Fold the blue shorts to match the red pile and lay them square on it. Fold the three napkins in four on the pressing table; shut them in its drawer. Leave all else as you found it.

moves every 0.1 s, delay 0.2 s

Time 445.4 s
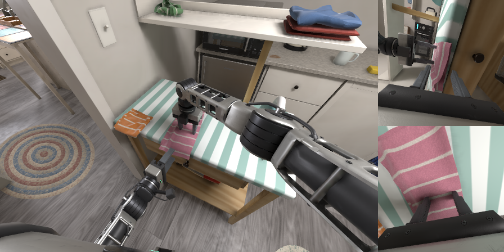C549 R495621352500600500591500458055e535552293 L481623324545511588495599490050e431594212 E509549

L502499505
L502499505
L502499505
hold
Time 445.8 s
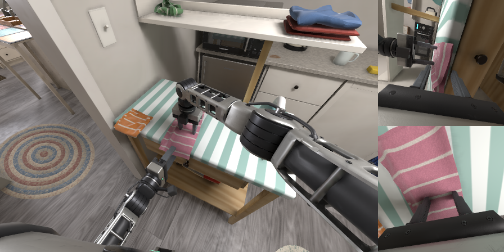C549 R495621352500600500591500458055e535552293 L482622326545511588495599490050e431595214 E509549

hold
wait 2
L501500503
L502501505499500500503
L503501506
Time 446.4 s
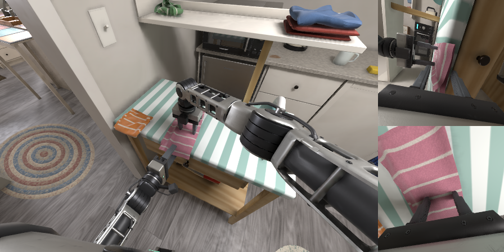C549 R495621352500600500591500458055e535552293 L482622328545511588495599490050e431596215 E509549

L502501505
L502500504500500500494
L501498503
L500495502500500500483
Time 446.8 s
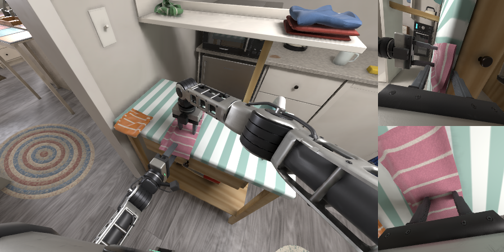C549 R495621352500600500591500458055e535552293 L483622330545512588495599489053e430596217 E509549

L499495499
L499496497
L499496496500500500489
L498496497
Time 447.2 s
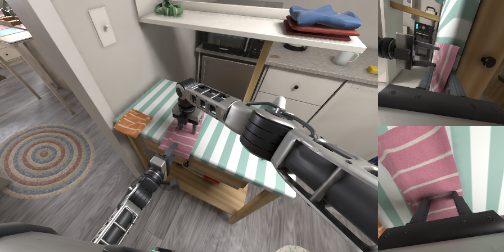C549 R495621352500600500591500458055e535552293 L484621330545512588495599489036e429597218 E509549

L498497496
L498497496500500500495
L498497497
L498498497
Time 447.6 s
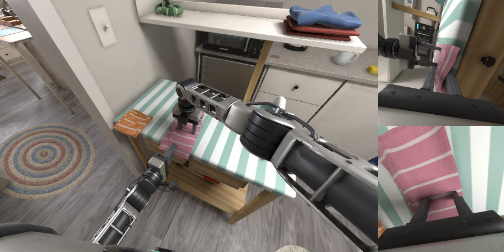C549 R495621352500600500591500458055e535552293 L483619329545512588495599489025e428596216 E509549

L499499498
hold
hold
hold
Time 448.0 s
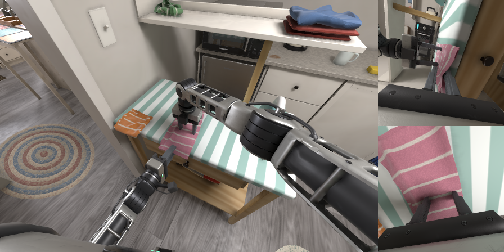C549 R495621352500600500591500458055e535552293 L482618327545512588495599489020e427595215 E509549

hold
hold
L500500501
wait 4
L500500501500500500497
L502500503500501500497
L503500506500501500495
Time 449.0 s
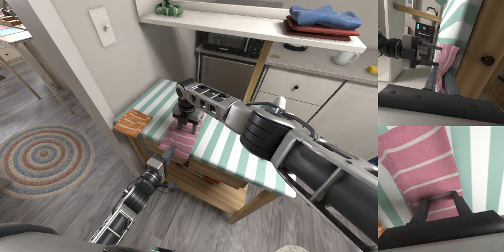C549 R495621352500600500591500458055e535552293 L482618327545512588495599489018e427595215 E509549

L502500505
L501501503500500501488
L500505500
L500507499500500500500
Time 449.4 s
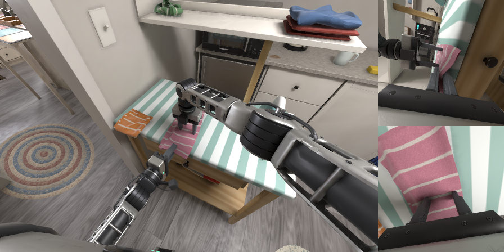C549 R495621352500600500591500458055e535552293 L483618329546512588495599489002e427596217 E509549

hold
L500501500
hold
hold
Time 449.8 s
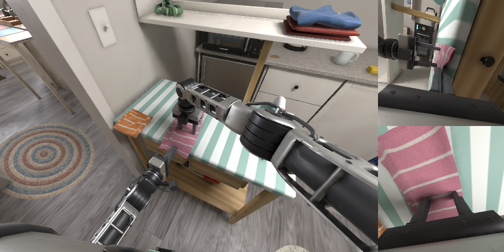C549 R495621352500600500591500458055e535552293 L483620329546512588494599489002e428596217 E509549

hold
R501495499
R503487498 L500500501
R507480498502498500500 L500499501500499500500
R511476496503496500500 L500498500499499500500
R518476493504493500500 L500497500498500501500
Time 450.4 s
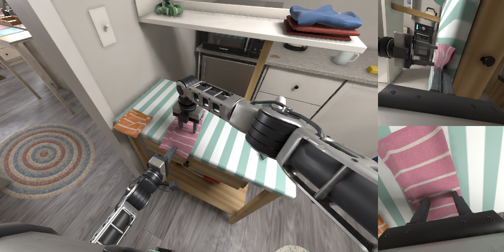C549 R496617351500600500591500459055e538552294 L483620329546512588494599489002e428596217 E509549

R524477490506490501500 L500496501498500501500
R529479487507489501500 L500495502498500501500
R531481484506490500500e550495494 L501494501497500502500
R530482482506490499500e544493492 L501492502495500503500e477498516
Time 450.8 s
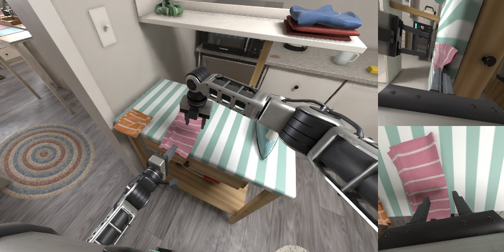C549 R505606347499600509595504470055e557552295 L483618329545515588493599487002e426596218 E509549

R528482481505490497500 L501491503493500503500e470497523
R527483480505491497500 L501490504492500504500e469495529
R527484478505491496500 L501488504491500505500e472495533
R526485478505491496500 L502486505491500505500e478495535
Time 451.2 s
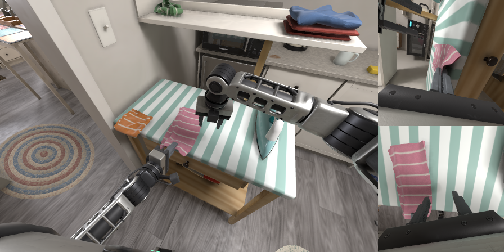C549 R518598339499598518599503485055e577550291 L484615330544524586489597478002e417595225 E509549

R523486479505491496500 L503485507490500505500
R520488480504492497500 L503485510488500506500
R518490481502494497500 L504485511486500507500
R516491482501496497500 L505485513486500507500
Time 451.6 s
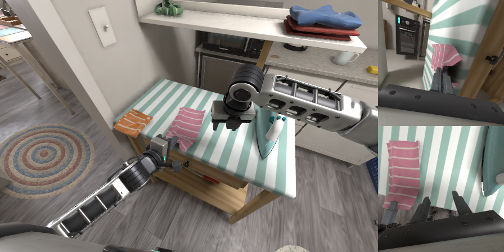C549 R528591330502596527600499499055e591547285 L485608333541540582482592464002e407593240 E509549

R513491483501496497500 L506485515486500507500
R510493486501496498500 L506486517485500507500e517495548
R509494489501496498500 L506489518485500508500e520492547
R507495491501497498500 L507491519485500508500e524491544
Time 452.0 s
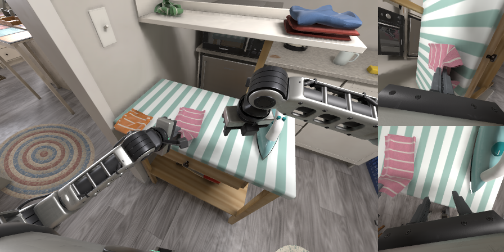C549 R535587322503595530600495506055e599545280 L487601339536561571472580446002e410592259 E509549

R505495492500497499500 L508492519485500507500
R504496494 L508494520487500506500
R503497495500498499500 L507495519488500506500
R501498497 L505496515490500505500
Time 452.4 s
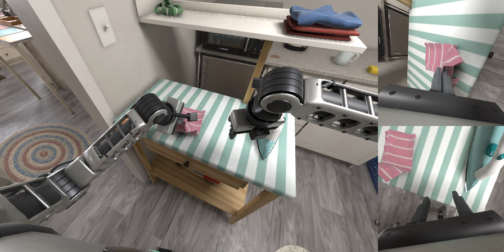C549 R538585318504595531599493511055e603543277 L490598348528579555464562430002e420588279 E509549

R500499498 L504498510494500503500
R500499499499499500500 L502499506497500502500
hold
hold
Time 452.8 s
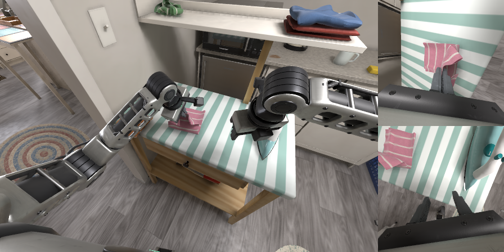C549 R538584316504595531599492512055e603543276 L493596354523587544460550423002e429583289 E509549

hold
hold
hold
L500501503497499500500
L501501506494498500500
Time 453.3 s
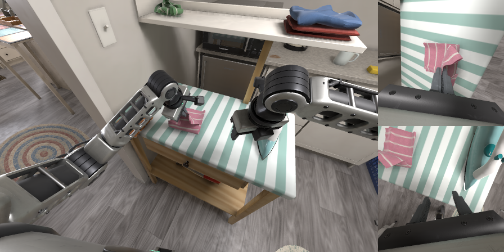C549 R538584317504595530599492513055e604542276 L493596354522587544460550423002e430582290 E509549

L503501511491498500500
L505502514488497499500
L505503516485496499500
L506503517485497500500
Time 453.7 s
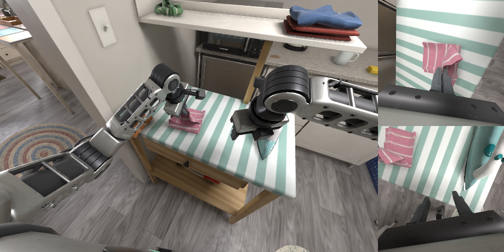C549 R538584317504595530599492513055e604542276 L493597358521591535462541417002e433580293 E509549

L506504518487497500500
L506507519491498500500
L506512520494499501500
L507516521495500501500
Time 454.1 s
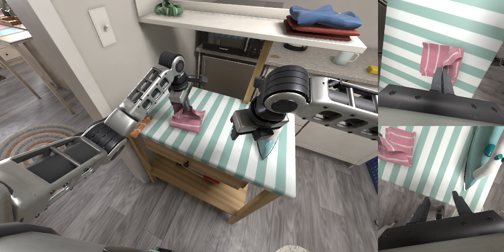C549 R538584317504595530599492513055e604542276 L496599365521597516467522408002e443572301 E509549

L506519519497500501500
L505521516499500501500
L504522513
L503521510
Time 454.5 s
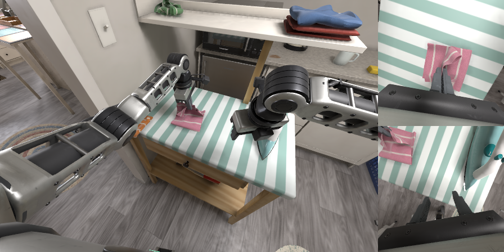C549 R538584317504595530599492513055e603542276 L499606374519598509467515407002e452563306 E509549

L502518507
L501512504
L500506501
L500502501
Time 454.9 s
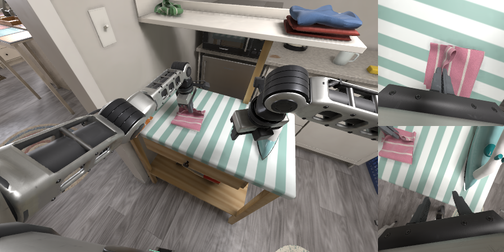C549 R538584317504595530599492513055e604542276 L500615378519598509467515407002e458558308 E509549

hold
hold
hold
hold
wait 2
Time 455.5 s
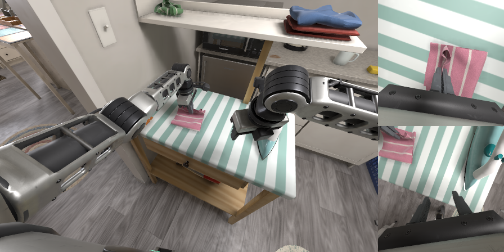C549 R538584317504595530599492513055e604542276 L500616378519598509467515407002e459557308 E509549

L500499502501500500510
L502499505502500499527
L503499508503500499500
L504498510504500499508
L505499512506500498500
L505501514507500497500
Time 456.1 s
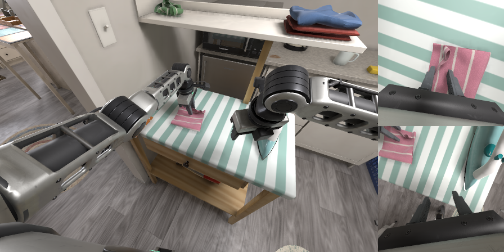C549 R538584317504595530599492513055e604542276 L501615380520597512467518407029e460556308 E509549

L505502514508500497500
L505501515509500497500
L504501515509500497500
L504499514509500497503
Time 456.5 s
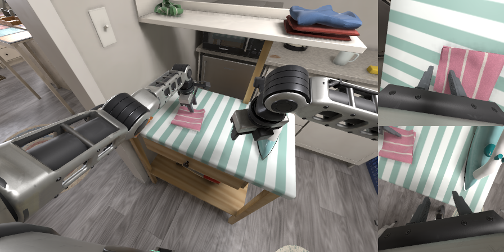C549 R538584317504595530599492513055e604542276 L503615386523595522468529410037e461555308 E509549

L503497509507499498500
L501495504504499499503
L500492502503500499500
L500489501
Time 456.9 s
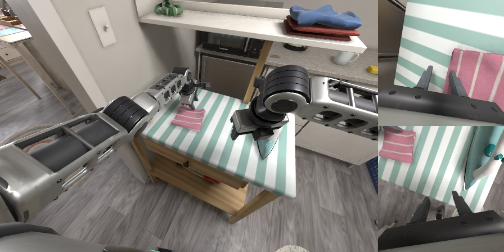C549 R538584317504595530599492513055e604542276 L505615391527590533469541414040e460557307 E509549

L500487500502500500500
L499486500
L499488500501500499500
L500491500501500499503
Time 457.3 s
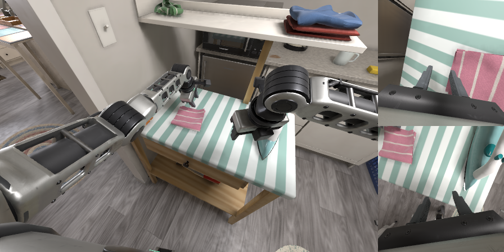C549 R538584317504595530599492513055e604542276 L505610392528589537470544416042e457560307 E509549

L500496499
hold
L500500500
hold
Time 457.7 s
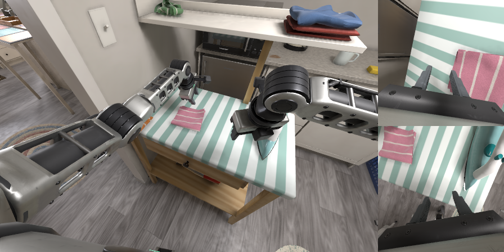C549 R538584317504595530599492513055e604542276 L505606391528588538470546416045e455561307 E509549

hold
hold
L498500495499500501492e493502500
L495501488499499503476
L493505482499498504500
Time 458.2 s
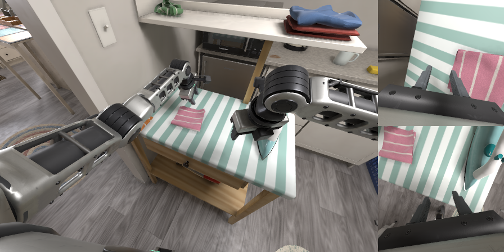C549 R538584317504595530599492513055e604542276 L505606391528588538470546416045e455561307 E509549

L491507477499498505488
L491510476499498505500
L491513476499499504500
L491517479499499503500
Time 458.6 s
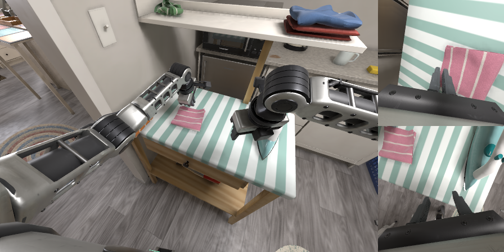C549 R538584317504595530599492513055e604542276 L501608383521590537469542415007e449567304 E509549

L493518482499500501493
L495516487
L497512492
L498507496
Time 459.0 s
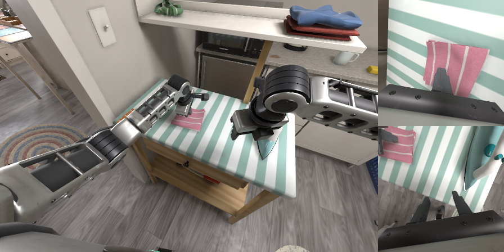C549 R538584317504595530599492513055e604542276 L498615374518591536469541414000e444575298 E509549

hold
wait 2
L500501501
L500502501
L501502501500499500500
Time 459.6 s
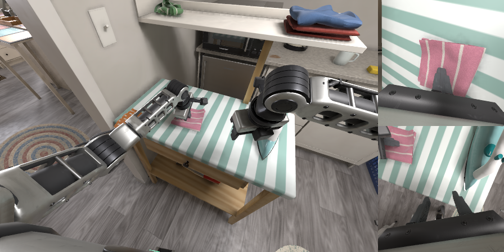C549 R538584317504595530599492513055e604542276 L497618372518591536469540414000e442578296 E509549

L501502501
L498501503501500501500
L494501506
L488502512502500502500
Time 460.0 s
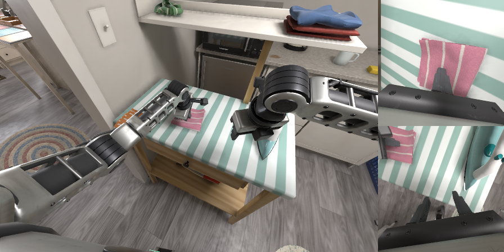C549 R538584317504595530599492513055e604542276 L497619373518591536469540414000e443578297 E509549

L482502517504501502500
L477501520505501503500
L474500521504500503500
L473498522504500503500
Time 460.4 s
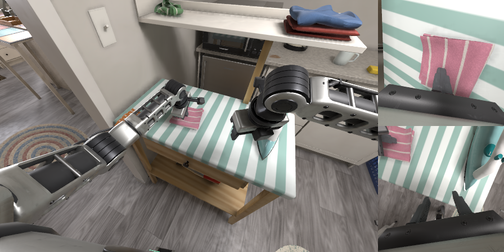C549 R538584317504595530599492513055e604542276 L493619378516590540468543416000e442576298 E509549

L472497521504501504500
L473497520504501504500
L473498520505501503500
L473499521505501503500
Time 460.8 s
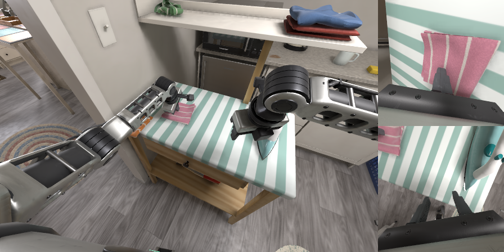C549 R538584317504595530599492513055e604542276 L481619387512589545465546419000e438574300 E509549

L472500520504501503500
L471501519503501503500
L470501518503500503500
L471501516503500503500
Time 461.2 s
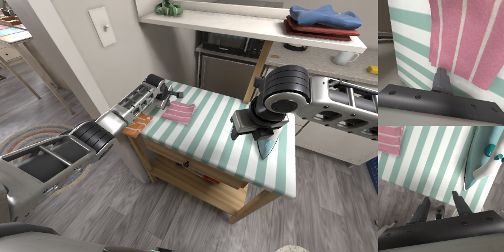C549 R538584317504595530599492513055e604542276 L469618396508586551461549422000e435570302 E509549

L472501514502500503500
L477501512502500503500
L483501509502500502500
L490501505
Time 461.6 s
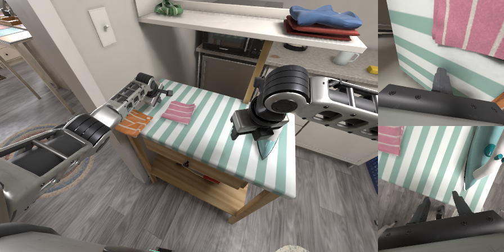C549 R538584317504595530599492513055e604542276 L456619403505584554458551424000e434566305 E509549

L495500502
L499500501
hold
hold
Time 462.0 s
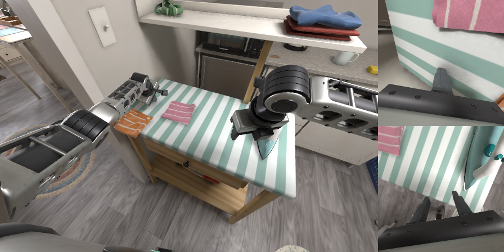C549 R538584317504595530599492513055e604542276 L451619406503583555458551425000e434565306 E509549

L504494497
L508487494500500499500
L512482490499500497500
L517481486498500496500
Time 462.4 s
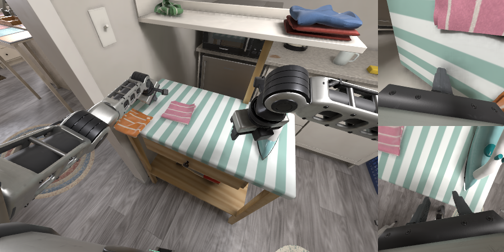C549 R538584317504595530599492513055e604542276 L452617405503583555458551425000e433565305 E509549

L524486484497500496500
L530494482496500497500
L534497480496501498500
L536499479496501498500
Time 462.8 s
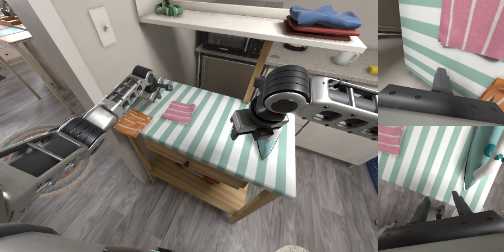C549 R538584317504595530599492513055e604542276 L461610399508585553461551424000e430568303 E509549

L536499480496501498500
L534501482496501498500e511503499
L528507484
L522513488499500499500
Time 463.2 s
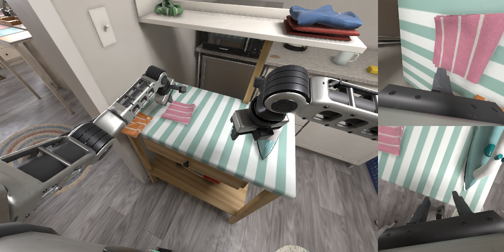C549 R538584317504595530599492513055e604542276 L476610390511587547461548421000e435571301 E509549

L516516491
L510515494
L504509497
hold
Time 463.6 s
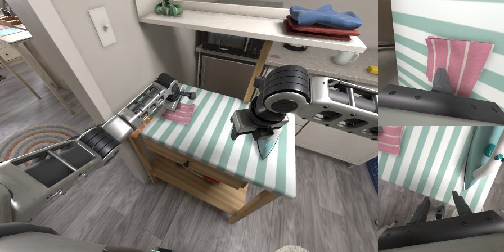C549 R538584317504595530599492513055e604542276 L485615385512588546461547420000e439574300 E509549

hold
L500500500
hold
L500501500
L500502500
L500503500499500500500
L500503500
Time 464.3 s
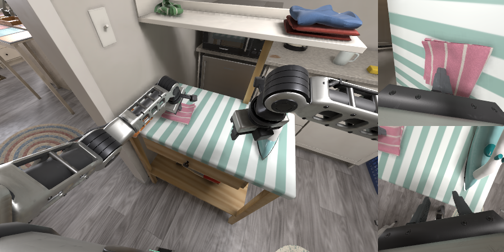C549 R538584317504595530599492513055e604542276 L486617385512588546461547421000e440575299 E509549

L500502500
L499503500
L499503500
L500503500
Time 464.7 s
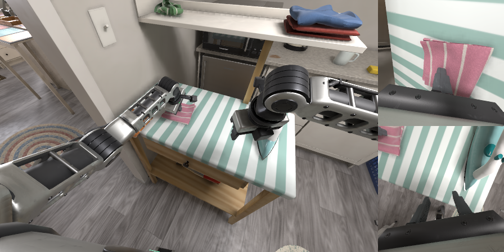C549 R538584317504595530599492513055e604542276 L486618385512588545461546420000e440575299 E509549

L500503500
L500503500
L500504500
L500505500
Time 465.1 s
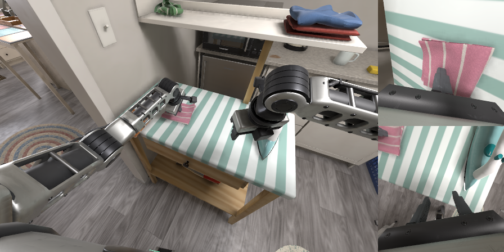C549 R538584317504595530599492513055e604542276 L485619385512588545461546420000e440575299 E509549

L500500500
hold
L500501501
hold
hold
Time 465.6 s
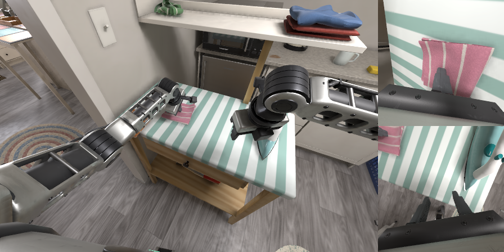C549 R538584317504595530599492513055e604542276 L485619385512588545461546420000e440575299 E509549

hold
L500502500
hold
L499503501
L497503503
L491503506501500501500
L484503510
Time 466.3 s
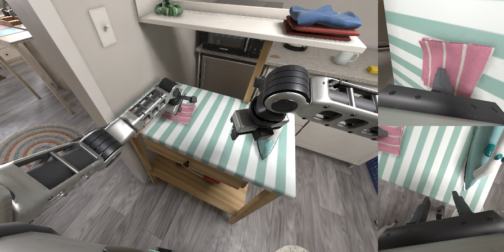C549 R538584317504595530599492513055e604542276 L485619385512588545461546420000e440575299 E509549

L476503513501500502500
L471503516502501502500
L469503517502501502500
L469503517502500502500
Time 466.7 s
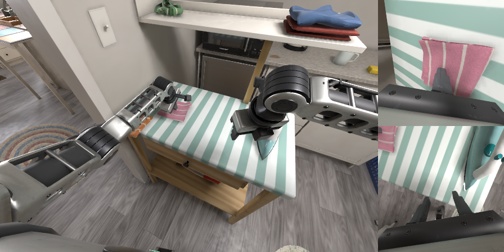C549 R538584317504595530599492513055e604542276 L478619390511587547460548422000e438574300 E509549

L471503516502500502500
L472503515502501502500
L472503514502501502500
L473503513502500502500
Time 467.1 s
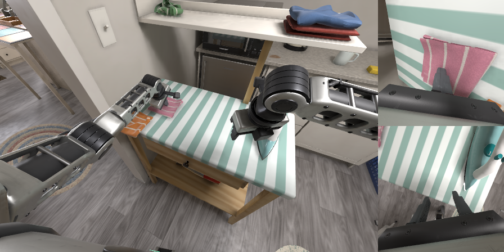C549 R538584317504595530599492513055e604542276 L466619397510586550458549424000e435571302 E509549

L474503512501500502500
L477503511501500502500
L482504509501500502500
L487504506
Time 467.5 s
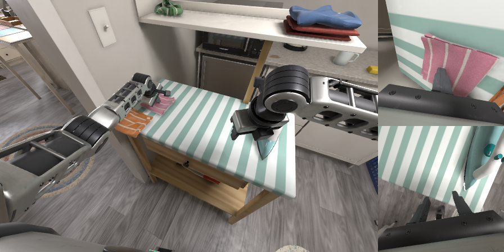C549 R538584317504595530599492513055e604542276 L455619403509585552457550425000e433568304 E509549

L492504503500500501500
L496504501
hold
hold
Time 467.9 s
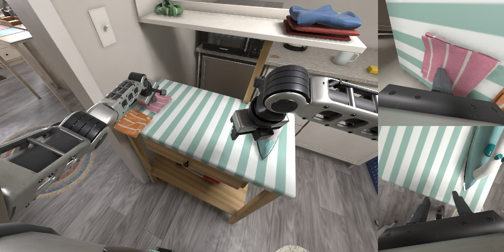C549 R538584317504595530599492513055e604542276 L451619405508584554456551426000e433565305 E509549

R500498501500499500500 L498495497500500500500
R499495500500498500500 L498485495501499499500
R499491499501496500500 L499472492503497498500e480507492
R499489499502494500500 L501463488503495496500e477506490
R499487499503492500500 L501457484504493495500
